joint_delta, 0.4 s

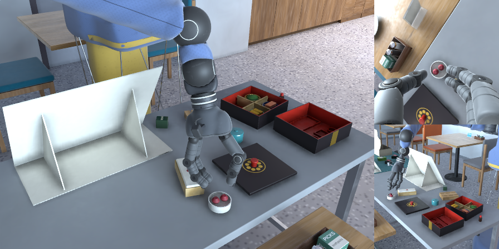R joints 105 50 -118 90 -61 -7 -73, 923 -455 87, 34 -8 -94, -88 -39 -29, 43, tips 0 -33 177, 15 32 178, -15 32 178. Torso joints 634. Camera 1361 -988 653, -61 60 -52, 70 71 0

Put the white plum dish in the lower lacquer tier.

R470403493297397711409501t500500500i500500500m500500500
